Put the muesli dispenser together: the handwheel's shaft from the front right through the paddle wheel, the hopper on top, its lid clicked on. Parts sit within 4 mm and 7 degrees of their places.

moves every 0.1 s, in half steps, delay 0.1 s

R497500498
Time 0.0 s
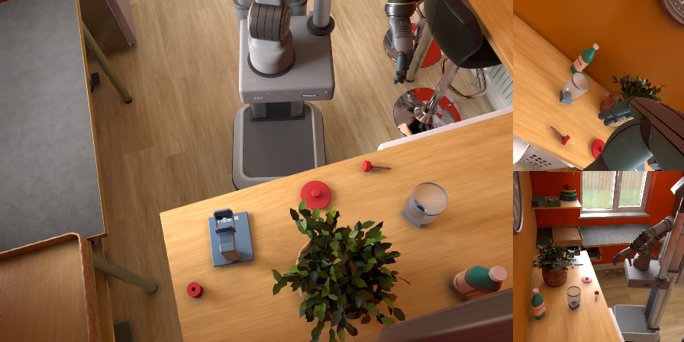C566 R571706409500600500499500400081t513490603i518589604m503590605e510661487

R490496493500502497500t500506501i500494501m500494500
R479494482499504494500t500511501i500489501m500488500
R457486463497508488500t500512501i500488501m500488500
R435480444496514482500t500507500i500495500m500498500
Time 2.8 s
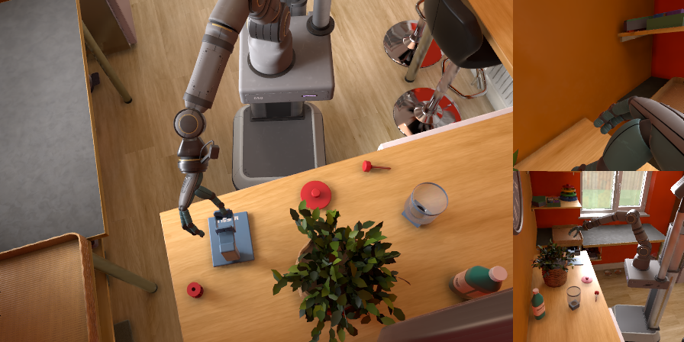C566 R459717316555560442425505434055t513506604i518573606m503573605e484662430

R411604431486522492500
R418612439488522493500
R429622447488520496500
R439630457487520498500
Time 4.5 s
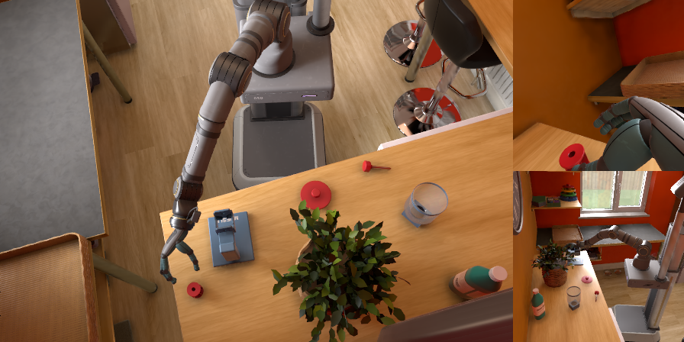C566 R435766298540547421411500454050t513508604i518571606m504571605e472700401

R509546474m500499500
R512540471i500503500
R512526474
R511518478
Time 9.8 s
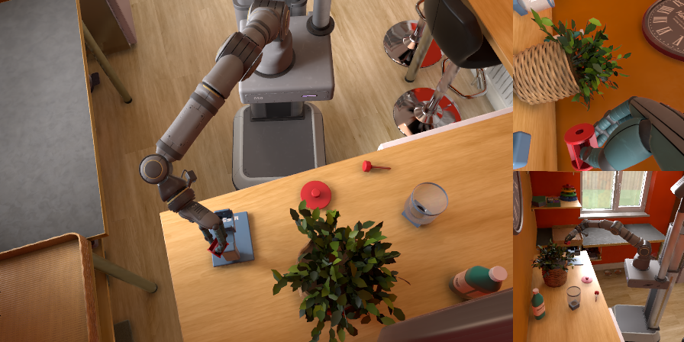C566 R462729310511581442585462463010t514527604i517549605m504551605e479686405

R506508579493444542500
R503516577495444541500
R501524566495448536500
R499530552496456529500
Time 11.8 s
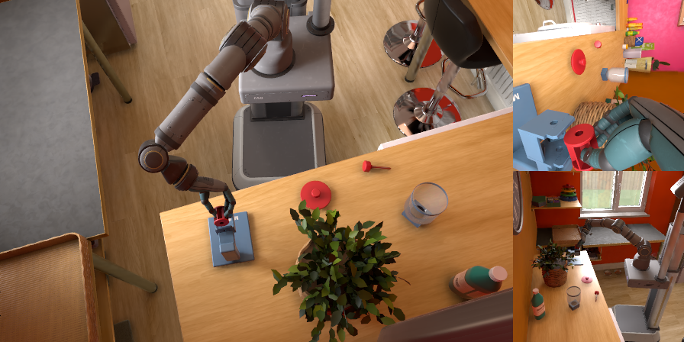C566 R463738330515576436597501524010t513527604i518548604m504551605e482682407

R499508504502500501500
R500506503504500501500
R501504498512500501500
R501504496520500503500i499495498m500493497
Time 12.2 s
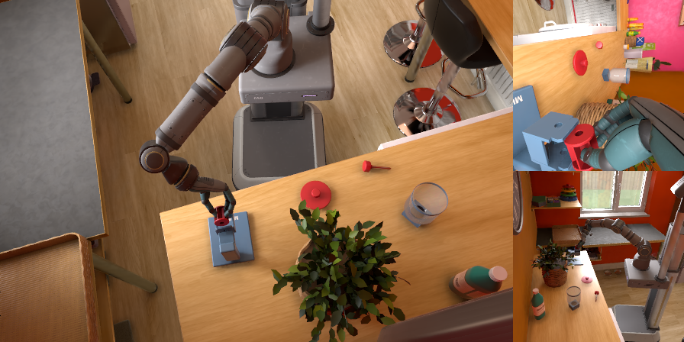C566 R463740330514577437597501524010t513527604i518548604m504551605e482682407

R502502491525500504500
R500504490525500504500
R500508493518500503500
R499516494
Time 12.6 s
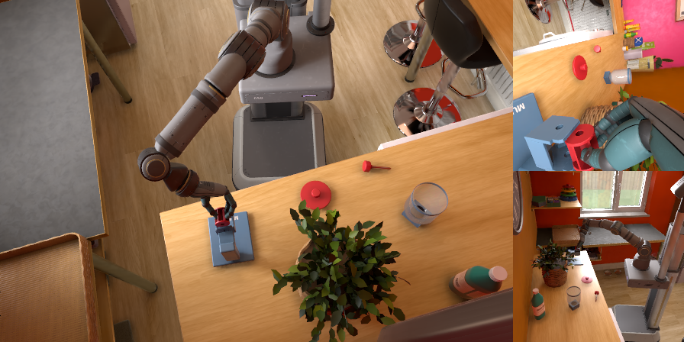C566 R463741329513584448597500524010t513527604i517549604m504551605e481686405

R501526498
R501530498
R500532500
R500530500
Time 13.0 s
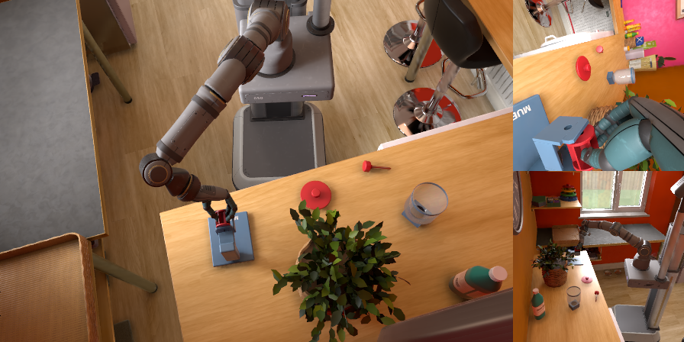C566 R463745329512586450597500524010t513527604i517549604m504551605e480689404

R500522500
hold
R500504500
hold
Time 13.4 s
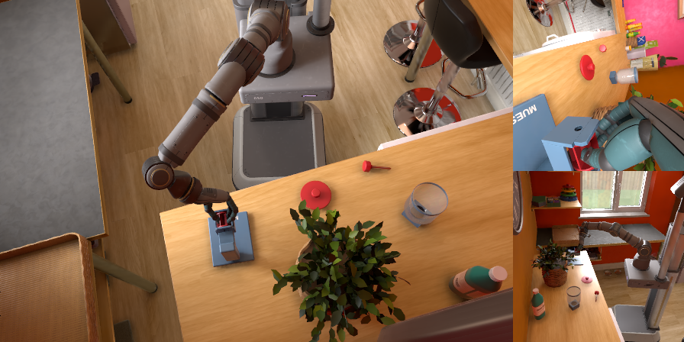C566 R463748329512586450597500524010t513527604i517549604m504551605e480690403

hold
R498498499t500511497i500496499m500494498
R498494499t500504499i500499500m500498499
R500488500t500499500i500501500m500501500
R499480502t500499500i500501500m500501500
R501466506504502501500t500498500i500502500m500502500
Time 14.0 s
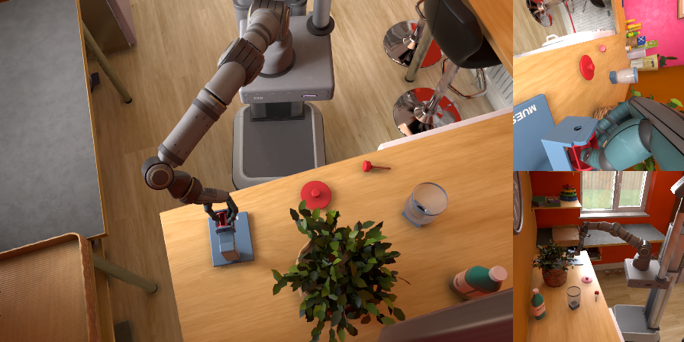C566 R463748329512586450597500524012t513526604i517550605m504552605e480690403

R502456514509506502500t500498500i500502500m500502500
R510448527519514504500t500494500i500507500m500506500
R519446542529522504500t500488500i500512500m500511500
R534448555540530507500t500485500i500517501m500515500
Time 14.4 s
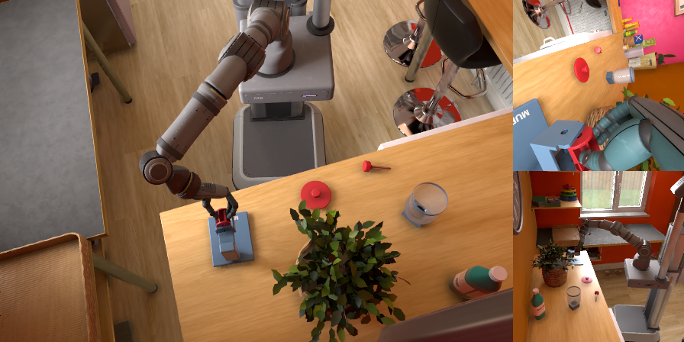C566 R463742331510588454598500521019t513523604i517553605m503555605e481686405

R551456565547536510500t500486500i500515501m500514500
R570464570549540514500i501510500
R586472572551544515500t500496500e589438554
R602478571547546517500e591442565
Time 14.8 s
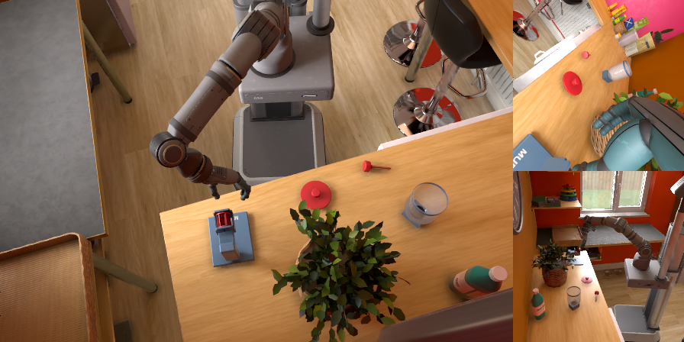C566 R470734341498597475600502502052t513507605i517571606m503572605e491675411

R610484570544548518500e585448573
R619490568539550521500e577450585
R624496568536554522500e566454589
R628502566530556523500e555460593
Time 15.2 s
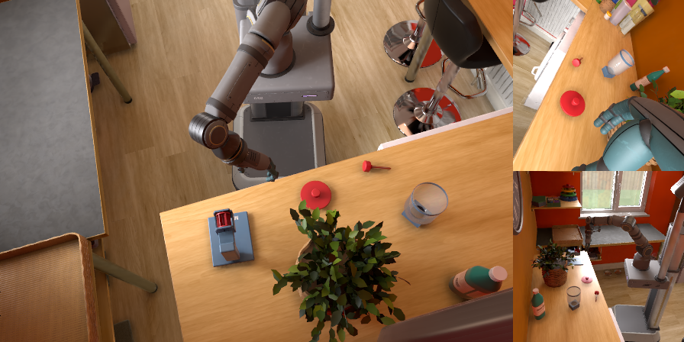C566 R487732354485599503596516478055t513506604i518573605m503573605e506666422

R631508565526558522500e543466592
R631512565520558523500e533472589
R632518564515560524500e529478584
R632524561509562522500e530486577
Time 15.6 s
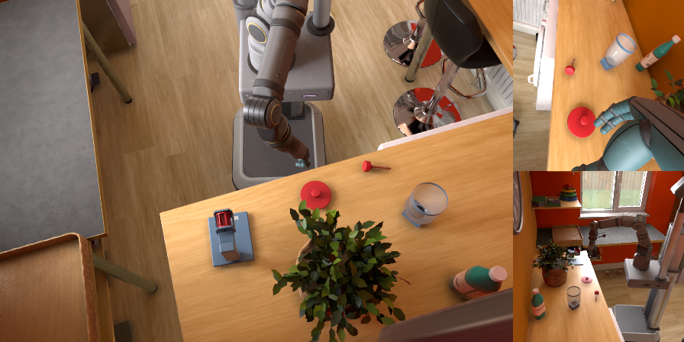C566 R508732366476594524581533452055t513506605i518573605m503573605e514660437

R630528557503564520500e539498571
R629536551497564518500
R627542544492566514500
R621552532487566510500
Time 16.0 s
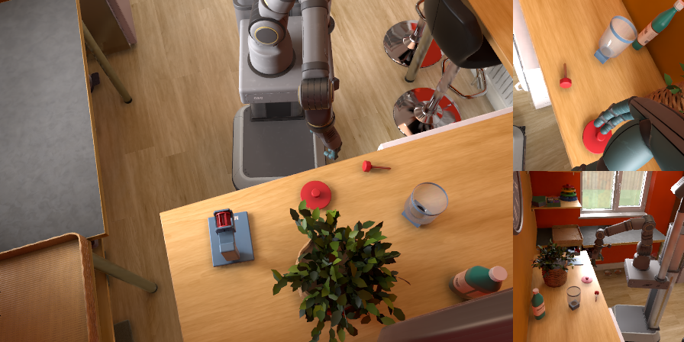C566 R529737376475590536555544429055t513506605i518573605m503573605e520659450

R613560522481566506500
R602572504477564500500
R590582487474562495500e593572532
R572586471474556491500e585576516
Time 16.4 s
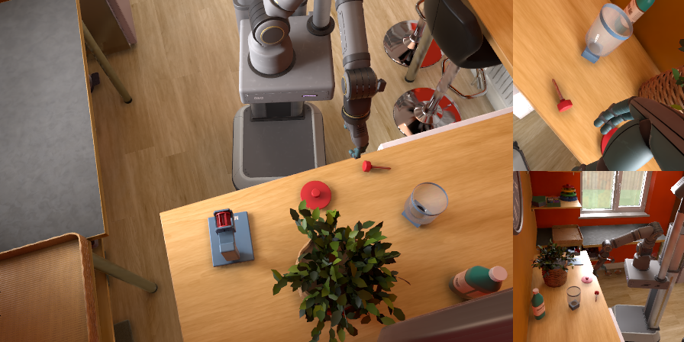C566 R549746380484592536523538410055t513506605i518573605m503573605e534666458

R554584461474550488500
R534570461478538489500
R519552467484528491500
R508530479489516494500
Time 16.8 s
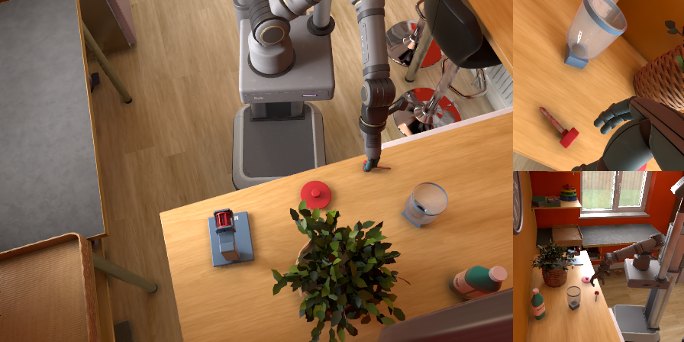C566 R560760374498597525496525403055t513506605i518573605m503573605e546678460

hold
hold
hold
hold
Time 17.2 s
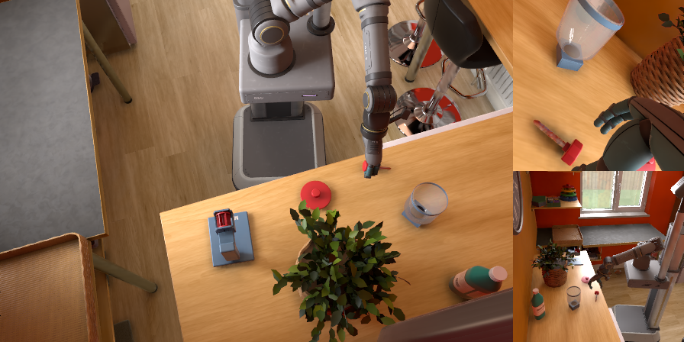C566 R561764372501598520490520403055t513506605i518573605m503573605e549681459

hold
hold
R498498499
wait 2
R497510500t500502500i500499500
R497526500t500506500i500496500m500498500
R498546503t500503500i500497500
R498558503t500504500i500497500
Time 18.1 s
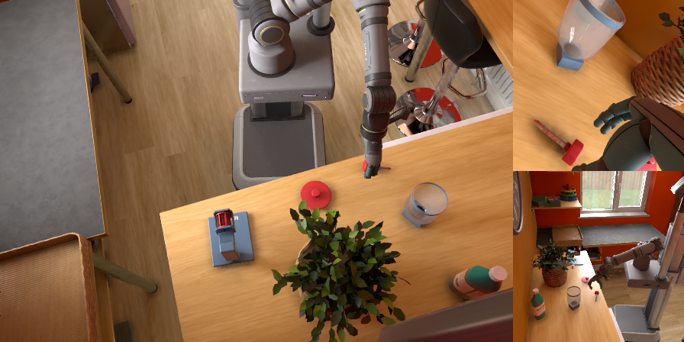C566 R561765372502598520490520403052t513508605i518572605m503573605e549681459

R499552504t500510499i500494499m500496499
R498540503t500501500i500499500m500499500
R499522502t500498500m500499500
hold
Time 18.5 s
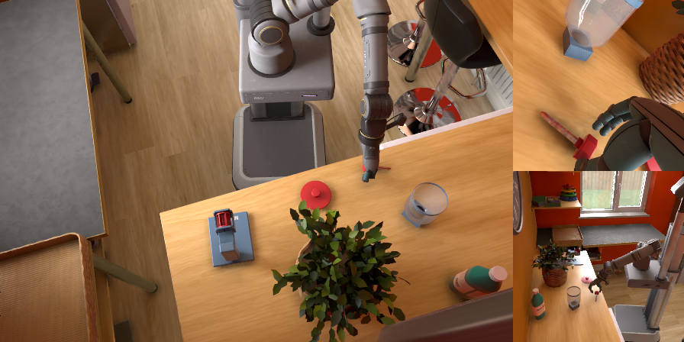C566 R561774373501598520490520403041t513515604i518567605m503569605e551684457

Rm500499500
hold
Rt500499500
hold
Rt500506500i500494500m500495500
Rt500512500i500489500m500489500
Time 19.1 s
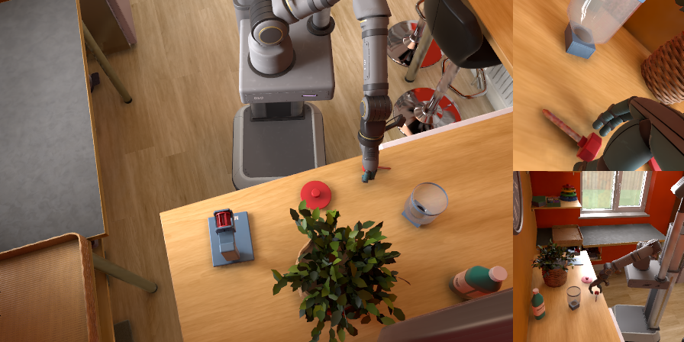C566 R561775373501598520490520403045t513510604i518568605m503569605e551684456

Rt500512500i500488500m500488500
Rt500511500i500489500m500488500
Rt501503499i500498499m500501499
Rt501515496i499493497m500499498
